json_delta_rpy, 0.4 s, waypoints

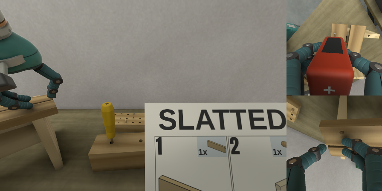R 428 256 973, 46 26 -85, -65 75 -13, 29, tips 0 -24 146, 12 22 146, -12 22 147. L 231 429 1098, -3 0 -100, 70 72 -2, 35, tips 0 24 143, 12 -28 146, -12 -28 146. Base. Head 0 22. Camera 200 0 1069, 93 0 -37, 0 -100 0

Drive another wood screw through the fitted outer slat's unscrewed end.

{"right": {"position": {"x": 0.4, "y": 0.5, "z": -6.5}, "rotation": {"roll": -0.5, "pitch": -0.1, "yaw": 0.0}, "grip": 0.28, "thumb": {"thumb_x": 0.0, "thumb_y": -0.2, "thumb_z": 0.1}, "index": {"index_x": 0.0, "index_y": 10.9, "index_z": 3.0}, "middle": {"middle_x": 0.0, "middle_y": 0.5, "middle_z": 0.3}}, "left": {"position": {"x": 0.9, "y": 0.6, "z": 23.1}, "rotation": {"roll": 0.1, "pitch": 0.1, "yaw": -0.9}, "grip": 0.16, "thumb": {"thumb_x": 0.0, "thumb_y": -42.8, "thumb_z": -26.3}, "index": {"index_x": 0.0, "index_y": 40.0, "index_z": -17.8}, "middle": {"middle_x": 0.0, "middle_y": 39.2, "middle_z": -17.4}}}
